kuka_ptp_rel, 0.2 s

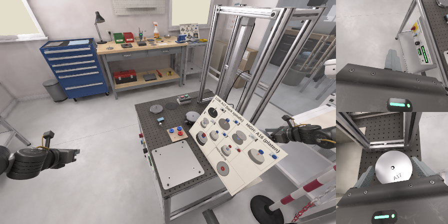R joints 81 80 -127 70 1 26 -98, 511 -669 876, 67 25 -70, 35 -94 0, 103. L joints 35 53 -32 118 -69 -42 -75, 557 328 942, 65 -16 -74, -24 -97 0, 0. Torso joints 773. Base. Camera 132 -18 1478, 74 -16 -65, -21 -98 0

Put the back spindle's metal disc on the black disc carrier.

R: PTP_REL {A1 -5.18, A2 -1.72, A3 5.96, A4 -5.26, A5 -2.35, A6 7.09, A7 -4.91}
R: GRIP(88.0)
L: PTP_REL {A1 -0.16, A2 0.09, A3 0.07, A4 0.03, A5 0.16, A6 0.02, A7 -0.14}
